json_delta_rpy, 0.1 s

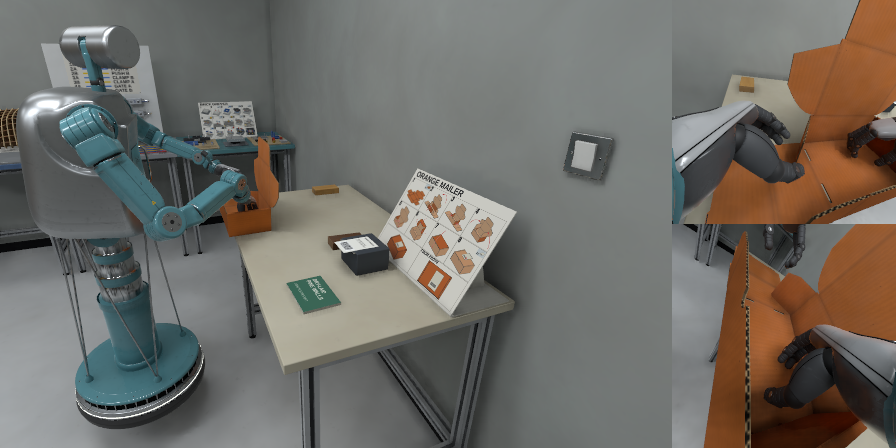R 474 -27 797, 0 -1 -100, 58 82 0, 43, tips 15 17 124, 21 75 125, 4 76 125. L 463 208 866, 6 -79 -61, -100 -8 2, 44, tips 15 -17 125, 21 -76 126, 4 -76 125. Base. Camera 309 -1383 1366, 33 86 -40, 93 -36 1

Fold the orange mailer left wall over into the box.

{"right": {"position": {"x": -0.4, "y": -0.5, "z": -0.2}, "grip": 0.48, "index": {"index_x": -1.2, "index_y": 1.1, "index_z": 0.5}, "middle": {"middle_x": 0.0, "middle_y": 1.1, "middle_z": 0.6}}}
